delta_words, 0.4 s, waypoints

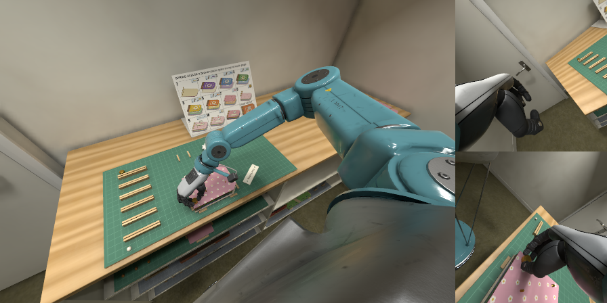R -112 513 254, 0 100 0, -87 0 -50, 11, tips 15 33 124, 24 59 125, 6 59 125. L -516 163 -88, 0 100 0, 60 0 -80, 13, tips 17 -27 107, 17 -67 108, 6 -44 74. Base. Head -37 47. Camera 571, 0 73 68, 100 0 0

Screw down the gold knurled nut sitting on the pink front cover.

R near 1 cw 28 close 11t502515495i498492497m500492496 L right 0 close 1t500500500i501500500m500500500 B500500500
